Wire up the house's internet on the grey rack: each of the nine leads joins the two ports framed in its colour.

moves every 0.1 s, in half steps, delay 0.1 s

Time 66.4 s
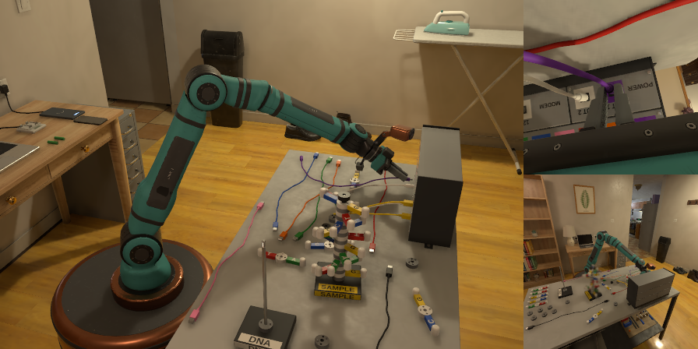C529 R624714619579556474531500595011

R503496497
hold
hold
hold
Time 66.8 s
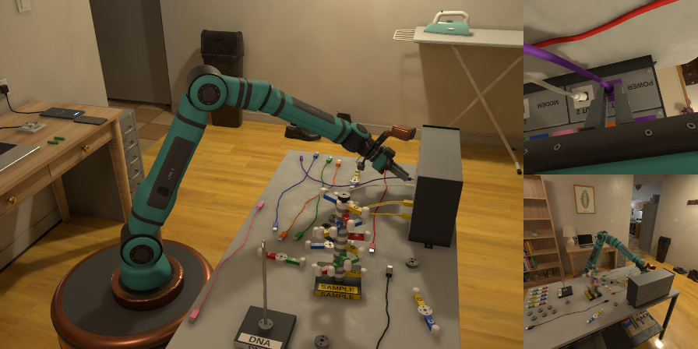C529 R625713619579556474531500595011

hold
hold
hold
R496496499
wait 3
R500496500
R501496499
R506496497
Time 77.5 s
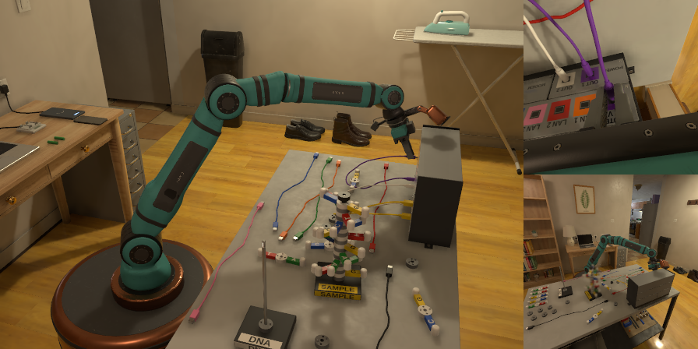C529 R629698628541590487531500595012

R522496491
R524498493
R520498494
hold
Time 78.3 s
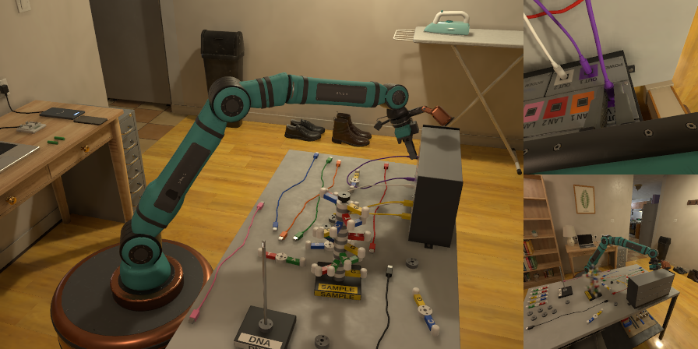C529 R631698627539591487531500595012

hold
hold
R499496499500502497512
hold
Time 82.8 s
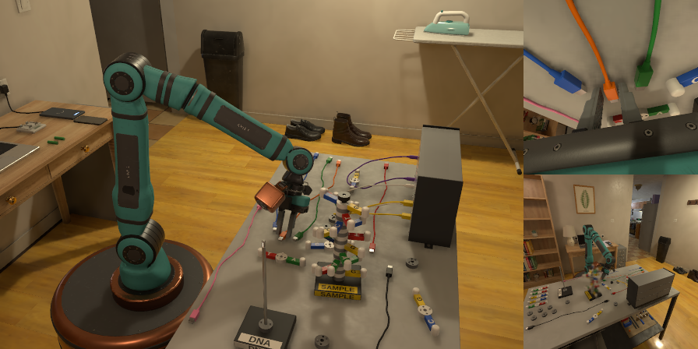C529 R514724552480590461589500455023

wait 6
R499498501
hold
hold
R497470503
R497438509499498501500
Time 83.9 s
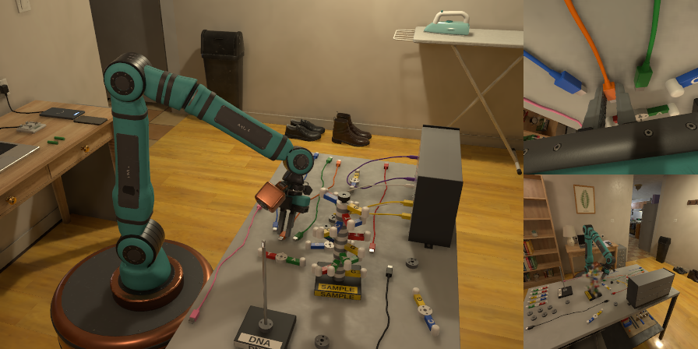C529 R514724552480590461589500455015

R493394524496490501500
R491368541493484502500
R488354561492478503500
R490354574492476503500
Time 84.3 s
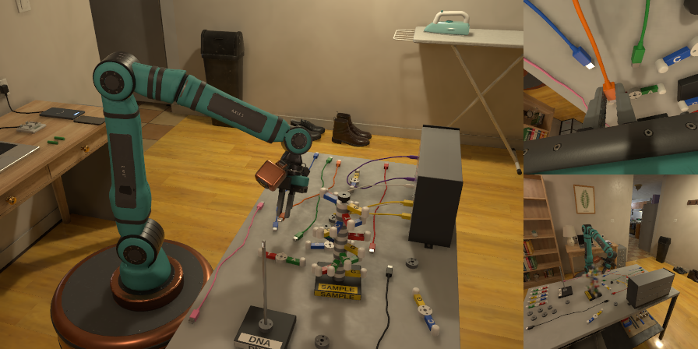C529 R513706557482589458592500460015

R494362586494472503500
R503366595496470501500
R510370602499468501500
R523376606499468501500
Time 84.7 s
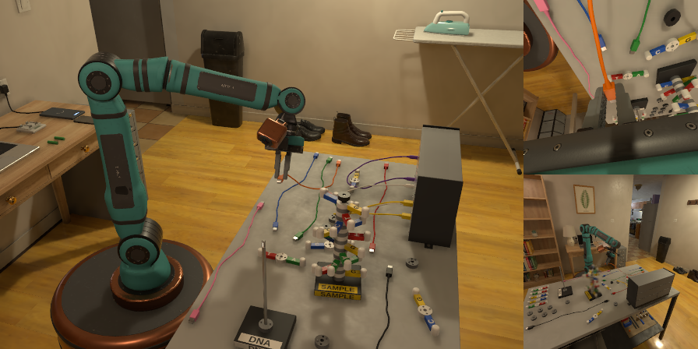C529 R513681572488587451597500477015

R538382607499466501500
R558388607499462499500
R582400602500458500500
R603412595501454499500
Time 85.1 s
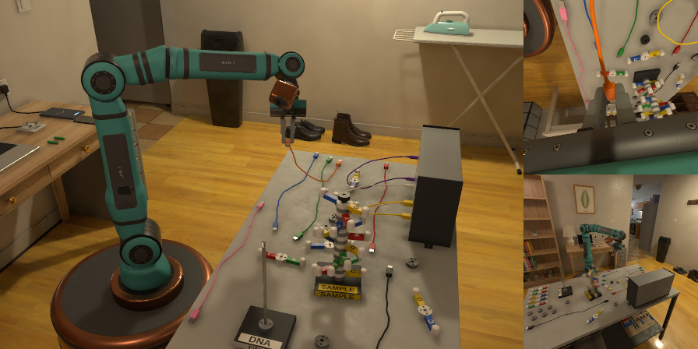C529 R520661590499586449600500498015

R626430586503450500500
R641446576506444500500
R654464566508440500500
R661482556508438500500
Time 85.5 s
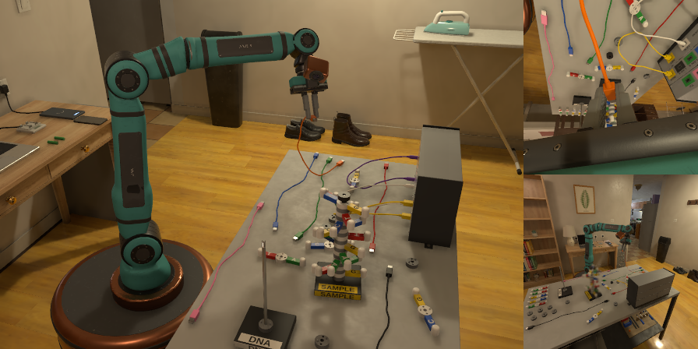C529 R542649606513587452596501529015

R665502548507438501500
R663520541507440501500
R660544536506444500500
R653564529504450499500
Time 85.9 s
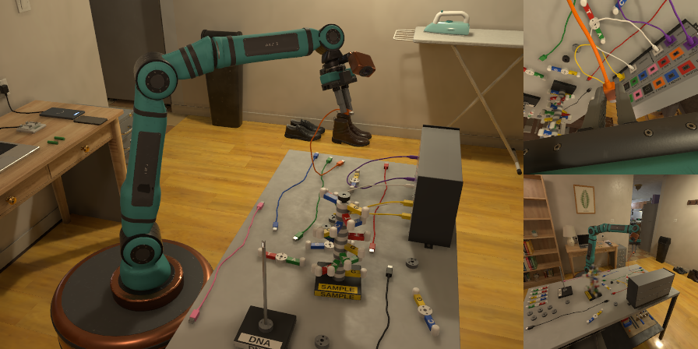C529 R571649614527589464579501562015

R640586525501454499500
R630602521501456499500
R620616514501458499500
R610626507503460500500
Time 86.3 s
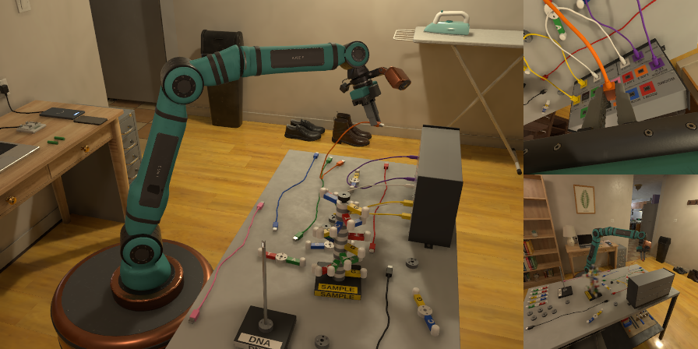C529 R595664619535590474558501581015

R602632501503462500500
R593634496501464499500
R579620490501470499500
R565600488501478499500
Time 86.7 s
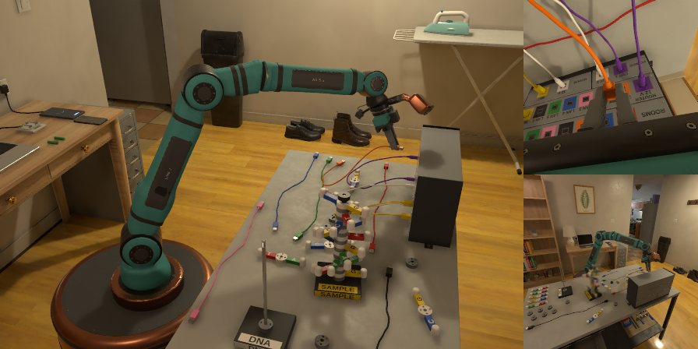C529 R613687620540590483538501592015

R545560488501488499500
R531528488
R515502493
hold
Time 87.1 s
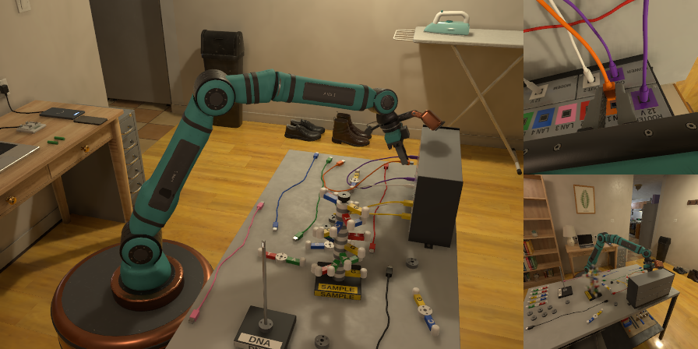C529 R622697618541590486531500595015

hold
R499498499
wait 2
R503496497
R507496496
R511496494
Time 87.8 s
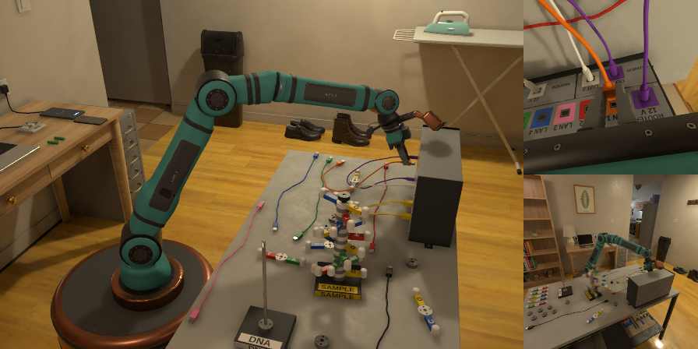C529 R622698618541590486531500595015

R511496494
R511494494
R513496493
R515498493
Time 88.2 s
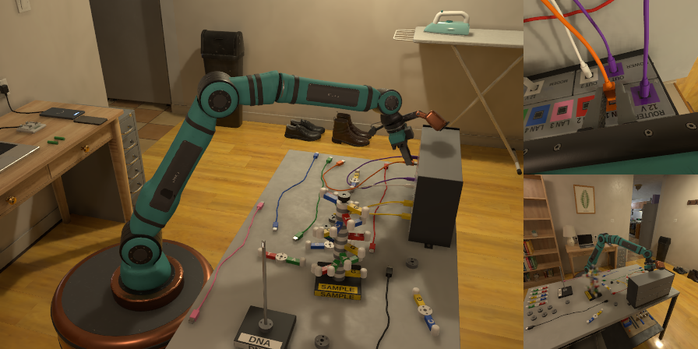C529 R625698617541590486531500595015

R518498493
R520498491
R522498491
hold
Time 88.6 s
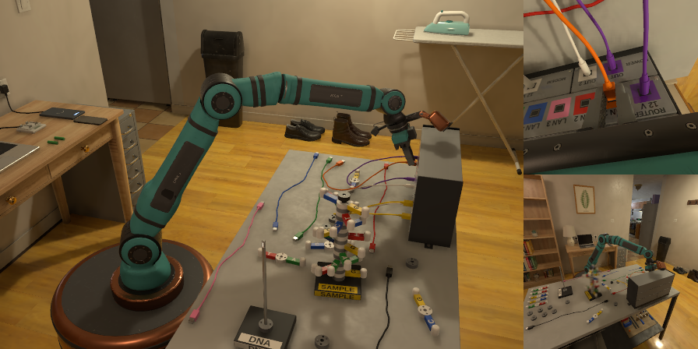C529 R627698616540591486531500595015

hold
R506498497
R497498500
R494498500
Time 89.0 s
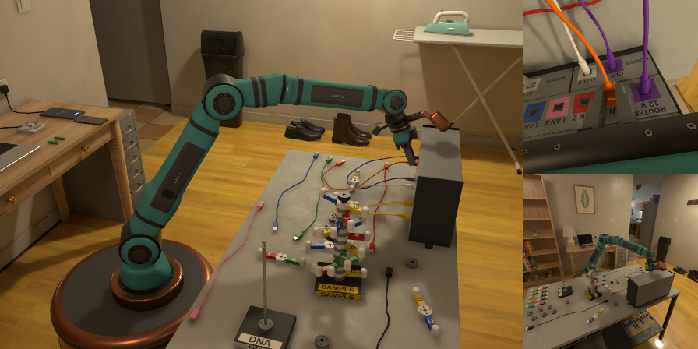C529 R627697616539591487531500595015

hold
hold
hold
R497498497500500500510
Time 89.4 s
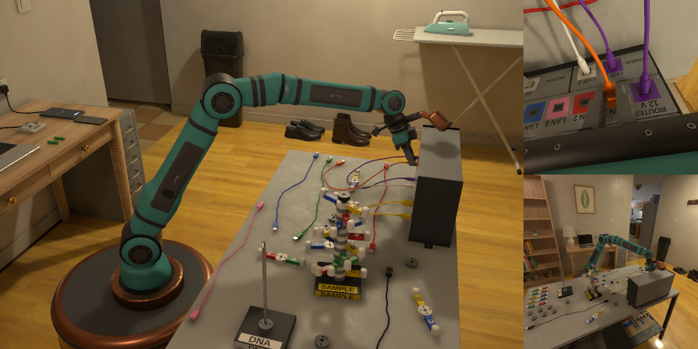C529 R627698616542590486531500595015

R497498497500500500509
hold
hold
R493486507500496500500
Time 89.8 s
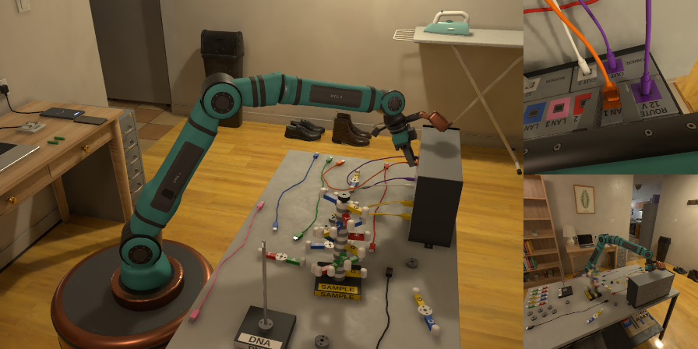C529 R627698616542590486531500595024

R486468517500490500500
R481454534500476500500
R479454547500458500500
R481466563501442499500
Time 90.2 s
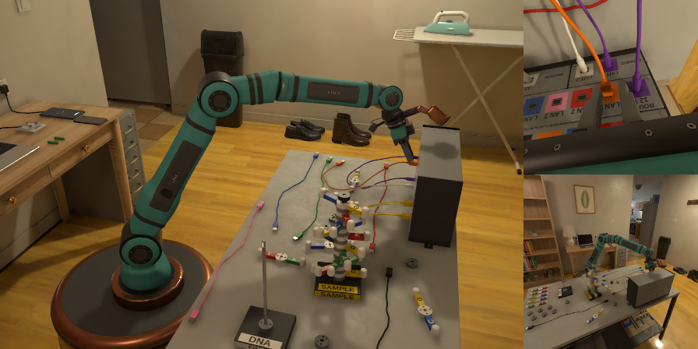C529 R625693620542590490523500597024

R483478570501434499500
R483490572503430500500
R484502574501430501500
R486516572501430501500
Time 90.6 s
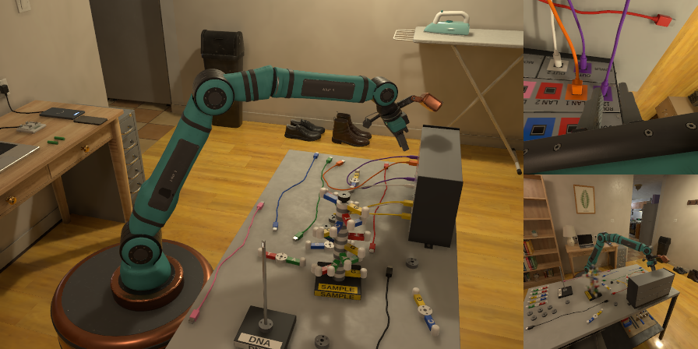C529 R622690632543590507483500599024

R485524570501430499500
R484532565503430500500
R485536561503430500500
R485544558501430501500
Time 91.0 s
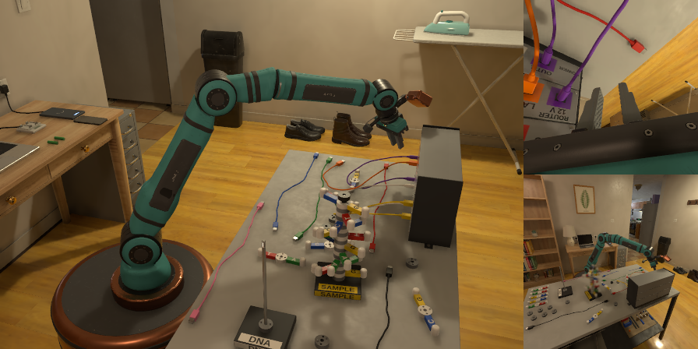C529 R620694644536590524444500583024

R487548554503430500500
R485552547503430500500
R485554541503434500500
R486556534501444501500
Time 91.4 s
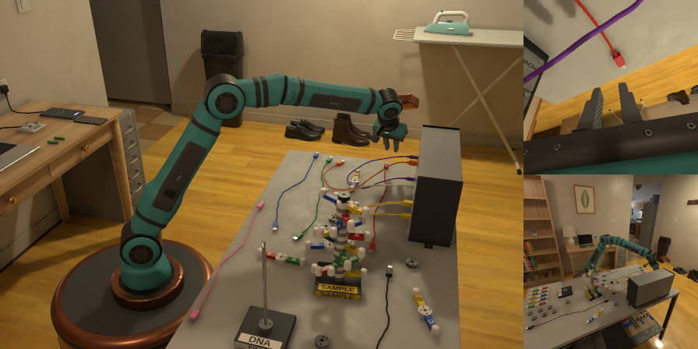C529 R618703654523590538414500552024

R491558527501460501500
R493546516501476501500
R496526507
hold
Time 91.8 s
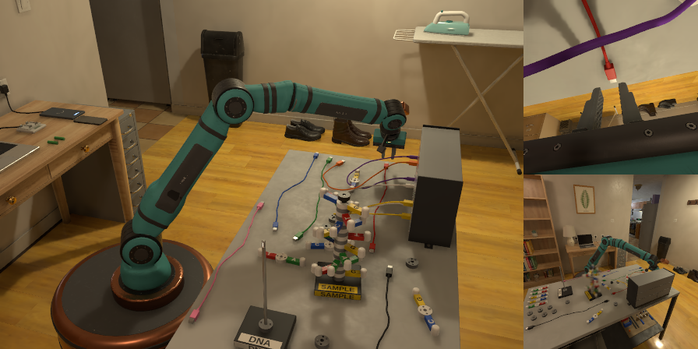C529 R616713659513590542405500530024

hold
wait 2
R499514501
R499532504499500499500
R499546507
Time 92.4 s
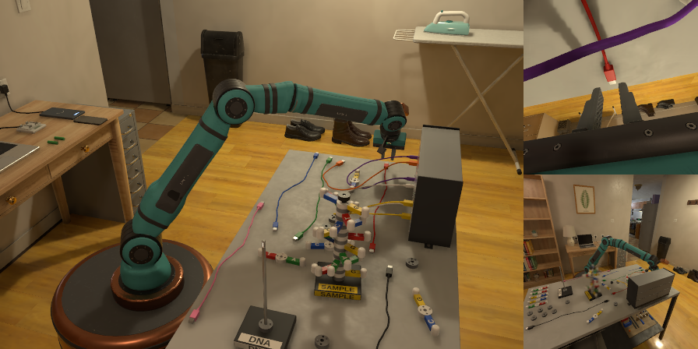C529 R616714659513590542404499529024

R499542507
R496532504
R496524501500502500500
R497512500
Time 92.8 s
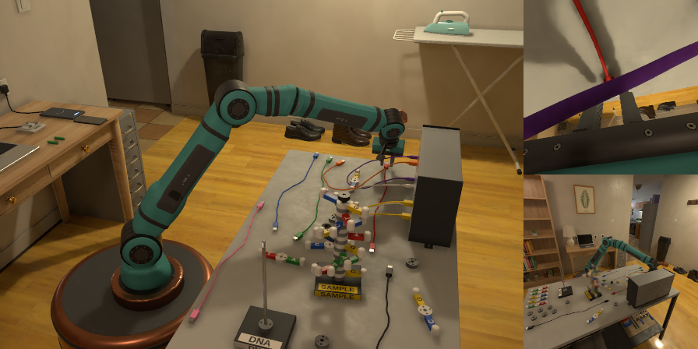C529 R616722660513590542404500529024

hold
hold
R499496499500500500476
hold
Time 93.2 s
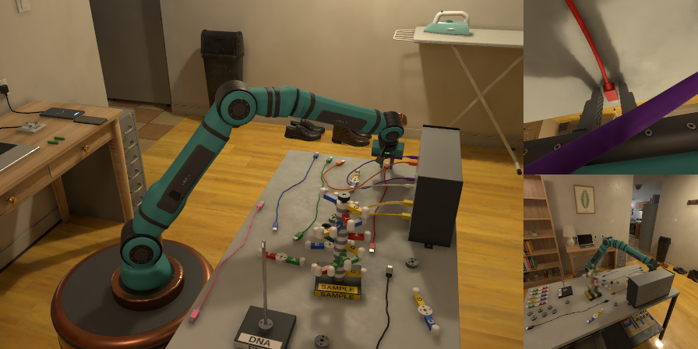C529 R616724660513590542405500530024

hold
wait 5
R499494499
hold
hold
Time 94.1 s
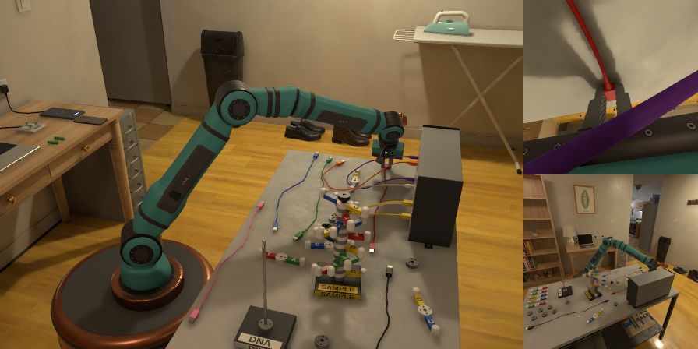C529 R616724660513590542405500530015

R503468506504502499500
R513438518510504496500
R536406549527510490500
R561398581539516485500
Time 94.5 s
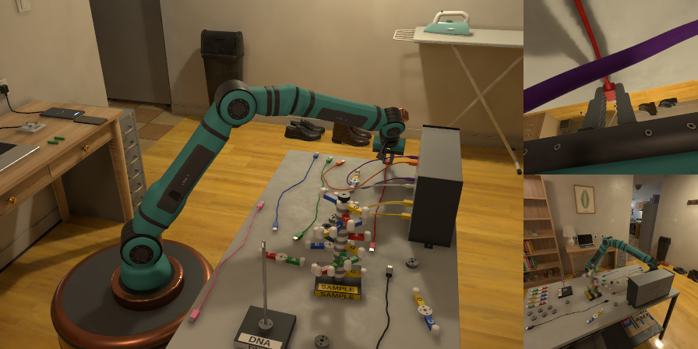C529 R618718662515588544405500532015

R582402608545520482500
R588412622541522481500
R585416630534522483500
R578418632525522485500
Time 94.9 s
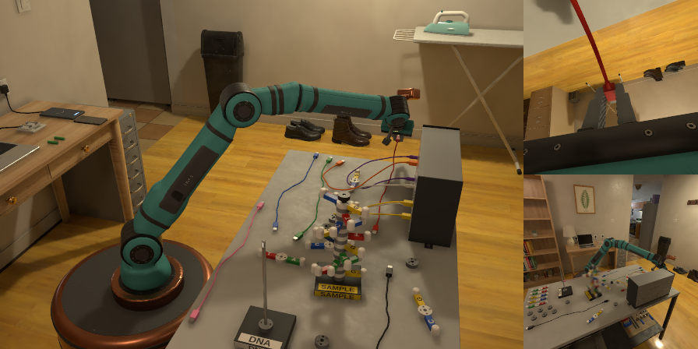C529 R632702680529573561410500543015

R566412633518522490500
R553406632513524493500
R536398630508526494500
R522388624504526496500
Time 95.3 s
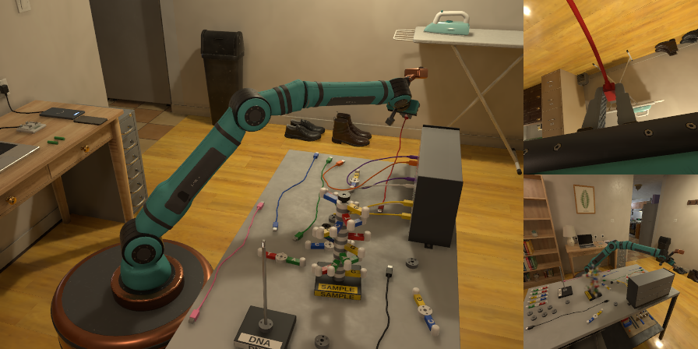C529 R644687704541565564416499555015

R506382617503528497500
R493376610503528497500
R476370602501530496500
R462366591501532496500
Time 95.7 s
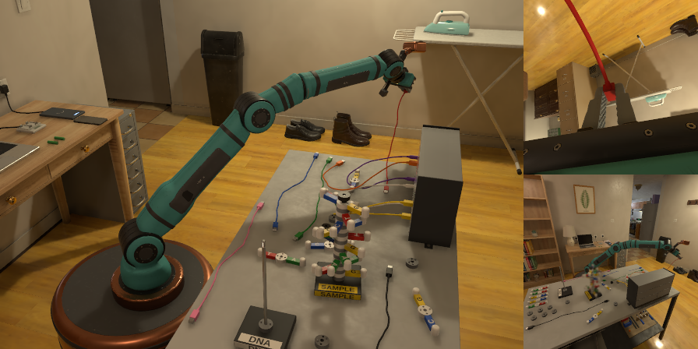C529 R645667724552564557426499568015

R445362574500534497500
R430364558501536499500
R411370531501536499500
R397378506501538499500
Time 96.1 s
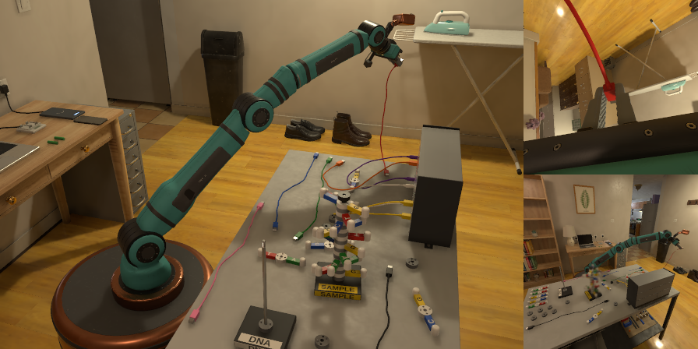C529 R636644738563563545442500582015

R391398475500536497500
R395422453500532500500
R401446435499530501500
R398458415497532503500
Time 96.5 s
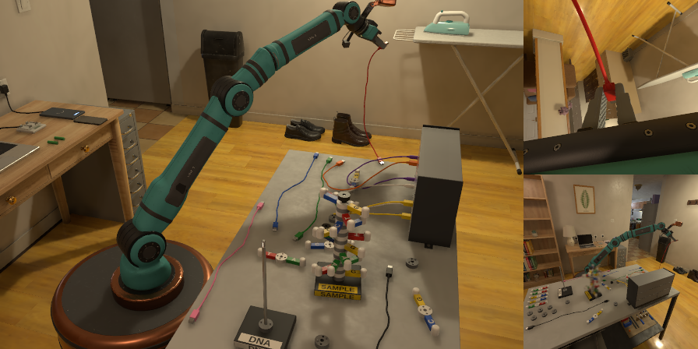C529 R617627734572562531461500592015

R395468398497534503500
R392478381497534503500
R396490366499534504500
R405504357499532504500
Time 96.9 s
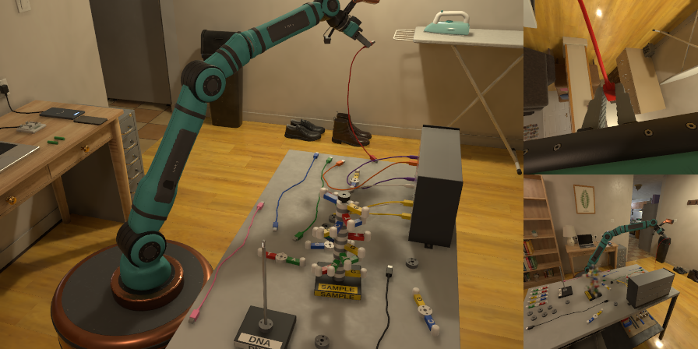C529 R600622716576564516480500598015

R413514351500530506500
R426526347499528507500
R437536344499526507500
R455548342499524507500
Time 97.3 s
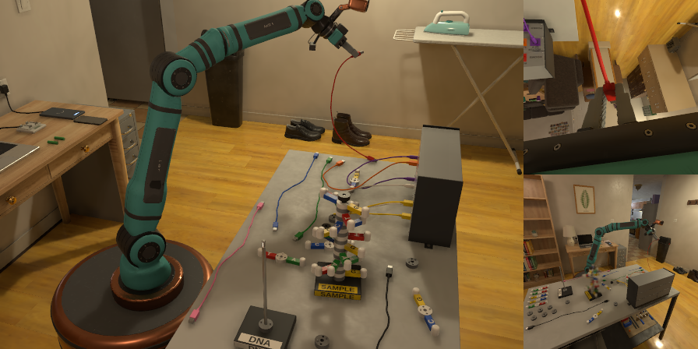C529 R585625690575566502498499600015

R469556345499520507500
R488568346499518510500
R503576350500518511500
R520584355502518513500
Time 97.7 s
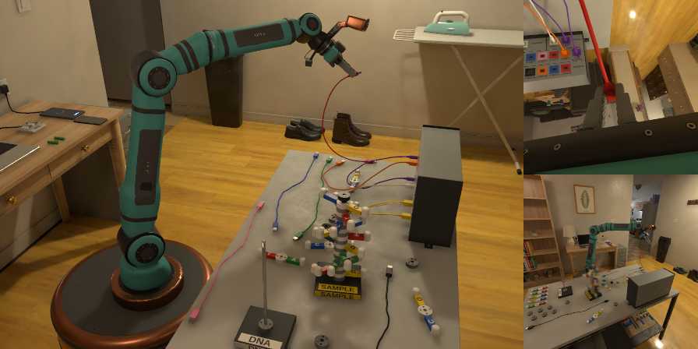C529 R580636662572569493510500600015

R532590361502516513500
R545596371500516514500
R553600379502514516500
R561604389503514517500
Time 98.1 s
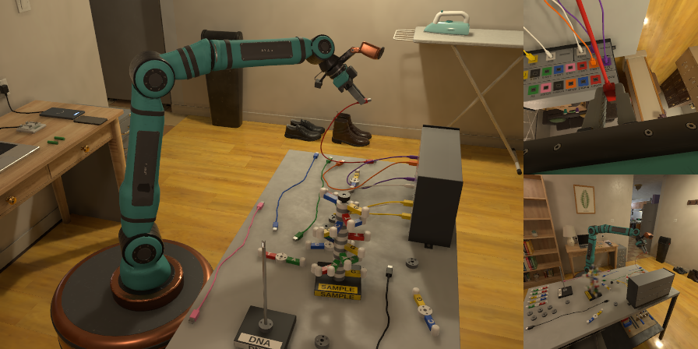C529 R587653638565575487520500598015

R566606394503512517500
R572608403505512518500
R576612413505510518500
R579616424505508521500
